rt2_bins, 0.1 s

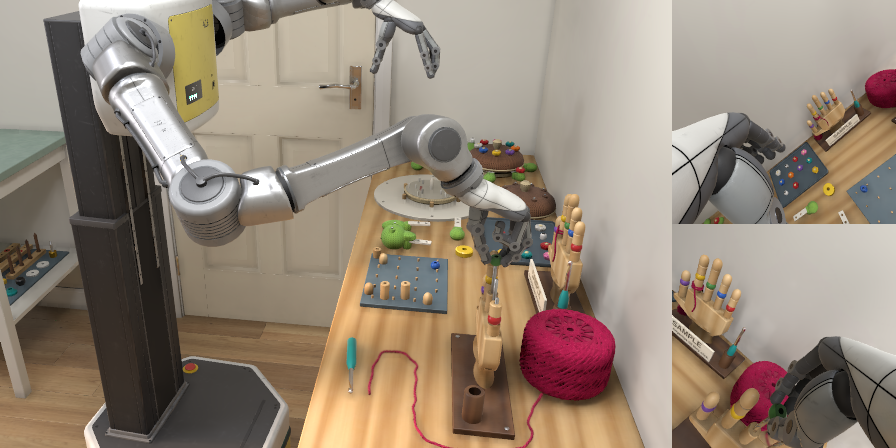R 771 -335 237, 3 3 -100, 97 24 4, 12, tips 16 37 134, 26 65 135, 7 64 135, -11 47 60. L 556 85 440, 0 0 -100, -100 0 0, 104, tips 9 10 133, 25 -112 135, 6 -113 135, -11 -113 131. Base. Camera 720 -1289 731, -20 88 -43, 98 22 0

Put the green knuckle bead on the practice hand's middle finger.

0 128 128 128 128 128 128 255 128 128 128 128 128 128 128 128 128 128 128 128 128 128 128 128 128 128 0 128 128 128 128 128 128 128 128 128 128 128 128 128 128 128
